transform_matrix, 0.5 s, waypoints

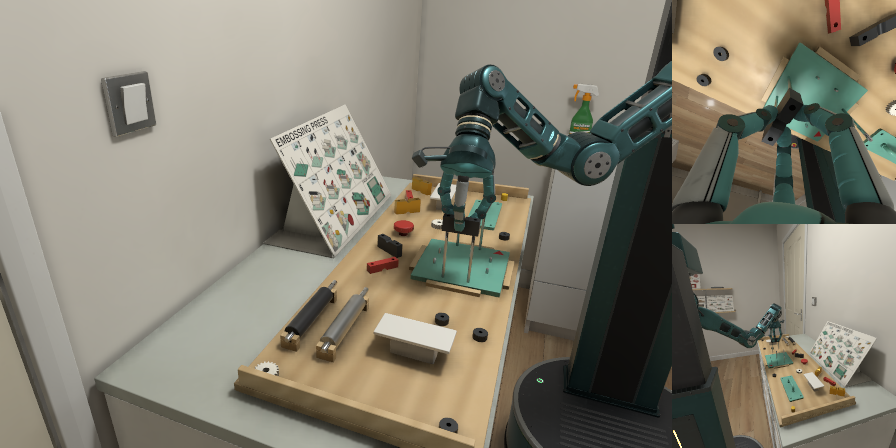R 385 -422 159, 1 -1 -100, -100 0 -1, 20, tips 0 -17 155, 17 10 154, -17 10 154. Base. Camera 1231 -305 528, -83 -37 -42, -40 92 -1
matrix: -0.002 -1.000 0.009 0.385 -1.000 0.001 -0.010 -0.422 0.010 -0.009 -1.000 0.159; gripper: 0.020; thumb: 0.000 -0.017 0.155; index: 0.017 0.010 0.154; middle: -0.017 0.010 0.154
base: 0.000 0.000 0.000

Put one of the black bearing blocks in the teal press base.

matrix: 0.000 -1.000 0.010 0.384 -1.000 0.000 -0.009 -0.422 0.009 -0.010 -1.000 0.119; gripper: 0.006; thumb: 0.000 0.007 0.143; index: 0.003 0.002 0.148; middle: -0.003 0.002 0.147
